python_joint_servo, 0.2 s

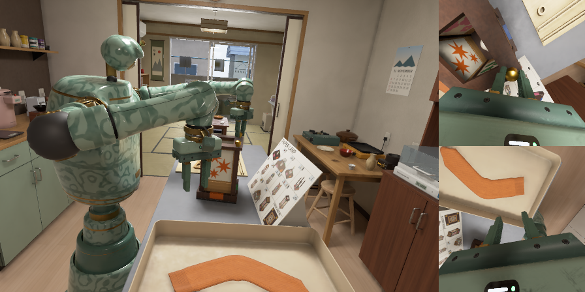R joints 117 75 -96 105 -127 128 44, 419 -418 1120, 0 0 -100, -86 -51 0, 40. L joints 109 17 -93 60 -121 119 134, 589 130 1118, -1 0 -100, 75 66 0, 25. Torso joints 347. Base. Camera 444 -992 1405, 5 95 -30, 100 -2 7
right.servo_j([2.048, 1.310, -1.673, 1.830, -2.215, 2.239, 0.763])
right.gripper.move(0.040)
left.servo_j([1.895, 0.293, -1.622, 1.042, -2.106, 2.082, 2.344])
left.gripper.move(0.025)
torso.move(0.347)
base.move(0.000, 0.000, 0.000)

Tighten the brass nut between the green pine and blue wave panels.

left.servo_j([1.902, 0.301, -1.632, 1.058, -2.084, 2.061, 2.197])
left.gripper.move(0.015)
